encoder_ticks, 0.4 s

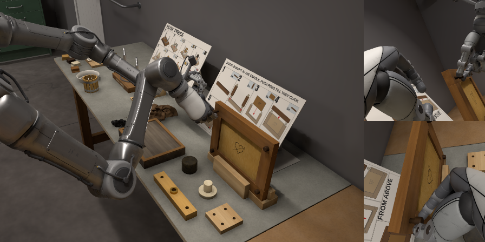R joints 34 10 -25 104 -11 -106 145, 709 -171 218, 74 30 -60, -2 -88 -47, 3, tips 16 37 134, 17 63 136, 7 49 68, -11 47 60. L joints 65 30 -95 55 42 53 50, 750 -30 196, 8 -86 -49, -29 45 -84, 9, tips 17 -33 122, 18 -69 124, 7 -47 80, -11 -43 71. Torso joints 831. Base. Camera 132 -954 791, 43 73 -53, 86 -51 0
2430,2161,1766,3233,1928,837,3692,3,16,37,134,17,63,136,7,49,68,-11,47,60,2790,2386,963,2675,2528,2652,2613,9,17,-33,122,18,-69,124,7,-47,80,-11,-43,71,831,0,0,2048

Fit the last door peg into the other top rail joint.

2435,2161,1768,3223,1930,843,3692,0,14,50,130,19,49,131,7,49,68,-11,46,61,2790,2385,962,2673,2528,2653,2614,9,17,-33,122,18,-69,124,7,-47,80,-11,-43,70,831,0,0,2048
